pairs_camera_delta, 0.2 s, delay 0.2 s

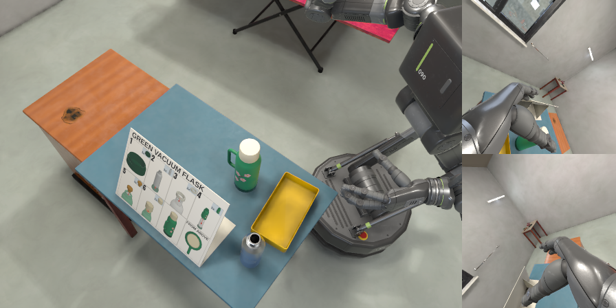R 163 -435 1003, -61 78 -12, -78 -56 28, 96, tips 15 -12 123, 21 106 124, 4 106 125, -13 107 122, -28 104 102. L 297 40 826, -70 -55 46, 69 -67 27, 96, tips 15 12 123, 21 -106 124, 4 -106 125, -13 -107 122, -28 -104 102. Base. Camera 1926, 2 -51 -86

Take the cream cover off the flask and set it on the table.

R: position x=+0 y=+1 z=+0 rotation rx=+0.0 ry=+0.0 rz=+0.0 | L: position x=+0 y=+1 z=+0 rotation rx=+0.0 ry=+0.1 rz=+0.0 | base forward=+43 left=-112 turn_left=+8.7
